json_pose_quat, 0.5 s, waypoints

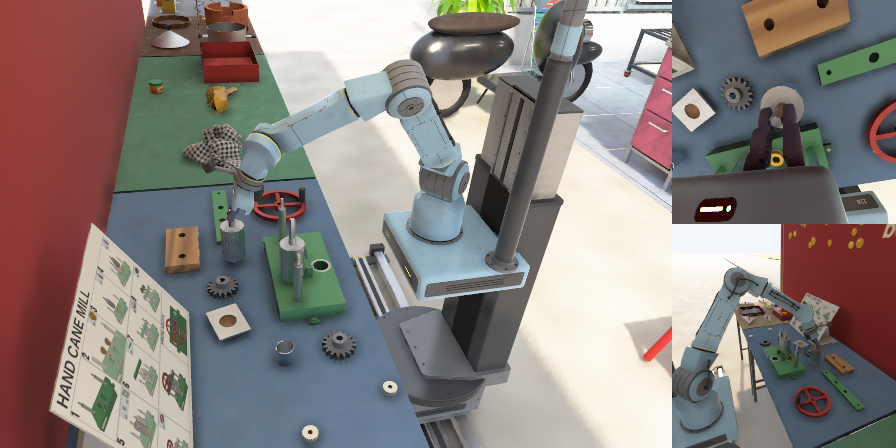R 643 82 945, 43 -6 -90, -12 -99 1, 12. Base. Camera 685 1162 1650, -22 -79 -57, -97 24 5
{"arm": {"position": [0.643, 0.082, 0.945], "rotation": [0.019, 0.973, -0.056, 0.221], "gripper": 0.012}, "base": [0.000, 0.000, 0.000]}

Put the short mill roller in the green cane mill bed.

{"arm": {"position": [0.533, 0.137, 1.068], "rotation": [-0.014, 0.972, 0.076, 0.222], "gripper": 0.000}}
